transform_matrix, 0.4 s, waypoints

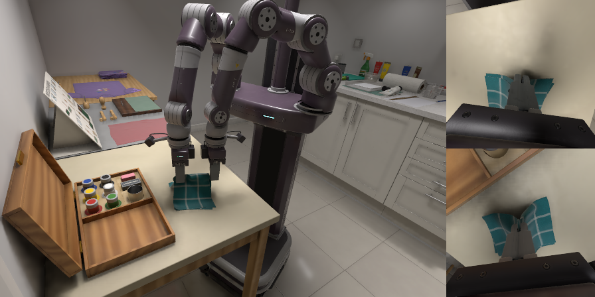R 447 -78 67, 0 0 -100, -66 -75 0, 4. L 364 -1 66, -1 1 -100, 66 75 0, 2. Base. Camera 909 404 532, -73 -50 -47, -59 80 6
right matrix: 0.750 -0.661 0.003 0.447 -0.661 -0.750 0.002 -0.078 0.001 -0.003 -1.000 0.067; gripper: 0.004
left matrix: -0.749 0.663 -0.007 0.364 0.663 0.749 0.005 -0.001 0.009 -0.001 -1.000 0.066; gripper: 0.002
base: 0.000 0.000 0.000

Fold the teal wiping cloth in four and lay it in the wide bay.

right matrix: 0.667 -0.745 -0.004 0.443 -0.745 -0.667 -0.003 -0.062 0.000 0.005 -1.000 0.101; gripper: 0.002
left matrix: -0.659 0.752 -0.003 0.369 0.752 0.659 0.003 0.024 0.005 0.000 -1.000 0.100; gripper: 0.003
